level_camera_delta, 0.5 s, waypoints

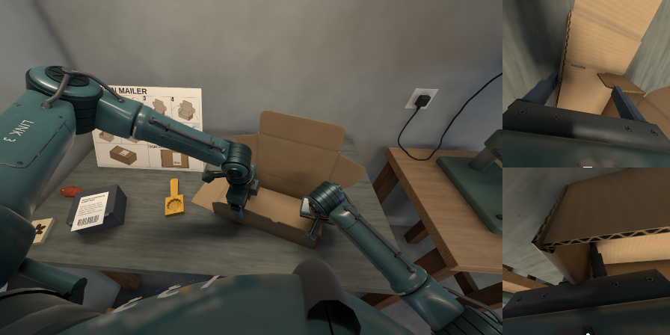R 212 566 333, 23 93 30, -93 11 36, 17. L -17 518 374, 6 98 21, 29 -22 93, 97. Base. Head 15 46. Camera 589, 0 71 70, 100 0 0

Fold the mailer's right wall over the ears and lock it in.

R508519498497501491490 L497511497494499502499 B500500500
